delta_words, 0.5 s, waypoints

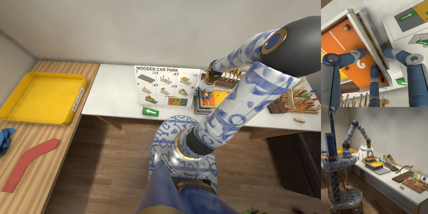R 282 639 374, 6 100 0, -49 2 87, 39, tips 0 -28 146, 24 14 146, -23 13 146. Base. Camera 785, 0 92 40, 100 0 0

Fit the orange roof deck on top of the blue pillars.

R up 13 open 28t500482501i512506500m483510501 B500500500
